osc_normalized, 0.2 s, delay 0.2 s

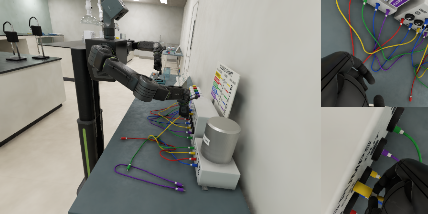R 579 -53 145, 33 80 -50, -1 -53 -85, 0, tips 14 32 90, 16 45 91, 6 38 52, -9 36 47, -18 35 43. L 322 247 367, -26 -91 -32, -44 -18 88, 11, tips 14 -23 91, 14 -56 92, 6 -37 62, -9 -33 55, -18 -33 50. Base. Camera 407 -1061 628, -1 91 -41, 99 6 9

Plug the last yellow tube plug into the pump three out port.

[-0.043, 0.007, 0.001, 0.000, 0.000, 0.000, 1.00, 0.000, 0.000, 0.000, 0.000, 0.000, 0.000, 0.000, 0.000, 0.000, 0.000, 0.000, 0.000, 0.000, 0.000, 0.000, 0.003, 0.000, -0.001, 0.000, 0.000, 0.000, 0.71, 0.000, 0.000, 0.000, 0.000, 0.000, 0.000, 0.000, 0.000, 0.000, 0.000, 0.000, 0.000, 0.000, 0.000, 0.000, 0.000, 0.000, 0.000]
